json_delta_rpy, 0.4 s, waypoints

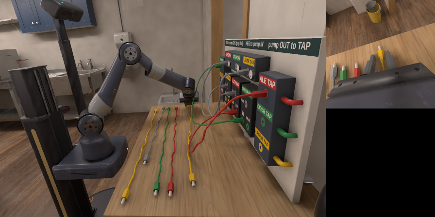R 538 340 24, 3 71 -70, 100 -4 0, 31. Base. Camera 490 -758 404, -10 94 -34, 99 7 -10

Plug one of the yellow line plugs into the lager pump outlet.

{"arm": {"position": {"x": 0.5, "y": 3.0, "z": -6.5}, "grip": 0.00}, "base": {"forward": 0.6, "left": 0.1, "turn_left": 0.0}}
